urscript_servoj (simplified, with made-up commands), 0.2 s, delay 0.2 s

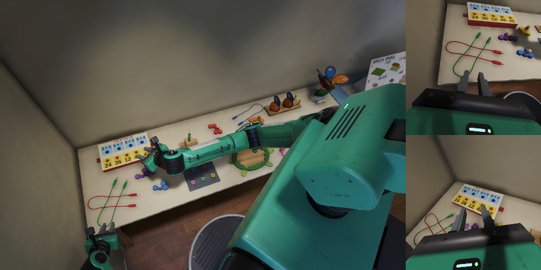R joints 30 14 -62 99 -16 -73 -115, 623 3 183, 83 4 -56, 4 -100 -1, 35. L joints -3 27 -4 94 62 -54 130, 554 298 66, 53 -52 -67, -70 -72 0, 22. Torso joints 787. Base. Camera 181 268 1108, 27 -46 -85, -80 -60 6
right: servoj([0.5261, 0.2459, -1.0814, 1.7202, -0.2849, -1.2688, -2.0048])
right: rq_move(174)
left: servoj([-0.0498, 0.4759, -0.0724, 1.6483, 1.0795, -0.9392, 2.2631])
left: rq_move(205)
set_torso([0.787])
set_base([0.000, 0.000, 0.0000])

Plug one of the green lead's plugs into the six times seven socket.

right: servoj([0.5610, 0.1501, -1.0669, 1.6250, -0.2889, -1.3378, -1.9890])
left: servoj([-0.0505, 0.4756, -0.0723, 1.6497, 1.0795, -0.9389, 2.2632])
set_base([0.000, 0.000, 0.0001])
